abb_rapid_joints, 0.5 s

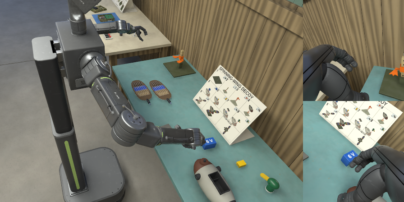R joints 42 89 -69 91 126 -34 -35, 440 -457 994, -6 24 -97, 96 27 0, 51, tips 13 7 105, 20 72 106, 5 71 105, -8 34 56, -18 32 49. L joints -4 60 2 113 19 -49 85, 545 428 1087, 58 -22 -79, -66 -69 -29, 50, tips 12 -7 104, 20 -70 105, 6 -70 105, -8 -34 55, -18 -33 50. Torso joints 853. Base. Camera -74 -1001 1888, 34 66 -67, 92 -39 8
T_ROB_R: MoveAbsJ [41.7,88.8,-68.7,90.7,125.7,-33.8,-35.1], vmax, fine, tool0;
T_ROB_R: g_MoveTo 51.5;
T_ROB_R: Set_thumb [12.7,7.5,104.7];
T_ROB_R: Set_index [20.1,71.7,105.9];
T_ROB_R: Set_middle [5.1,71.4,105.2];
T_ROB_R: Set_ring [-8.0,33.8,55.8];
T_ROB_R: Set_little [-17.7,32.2,49.4];
T_ROB_L: MoveAbsJ [-3.8,60.4,1.6,112.5,19.4,-48.8,85.4], vmax, fine, tool0;
T_ROB_L: g_MoveTo 50.1;
T_ROB_L: Set_thumb [12.3,-7.5,104.0];
T_ROB_L: Set_index [19.9,-70.1,105.2];
T_ROB_L: Set_middle [5.7,-70.4,105.5];
T_ROB_L: Set_ring [-8.3,-34.0,55.3];
T_ROB_L: Set_little [-17.9,-33.1,49.9];
Set_torso [853.2];
Set_base [0.0,0.0,0.0];

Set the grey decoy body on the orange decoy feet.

T_ROB_R: MoveAbsJ [44.4,81.5,-65.4,69.1,119.3,-37.7,-36.0], vmax, fine, tool0;
T_ROB_R: g_MoveTo 80.6;
T_ROB_R: Set_thumb [12.7,-7.5,103.7];
T_ROB_R: Set_index [20.1,86.1,105.0];
T_ROB_R: Set_middle [5.1,86.4,105.2];
T_ROB_R: Set_ring [-8.0,33.6,55.0];
T_ROB_R: Set_little [-17.2,32.1,48.9];
T_ROB_L: Set_thumb [12.4,-7.5,104.0];
T_ROB_L: Set_index [19.5,-70.2,104.9];
T_ROB_L: Set_ring [-8.3,-34.2,55.5];
T_ROB_L: Set_little [-17.7,-33.1,50.0];
Set_base [-0.1,0.0,0.0];
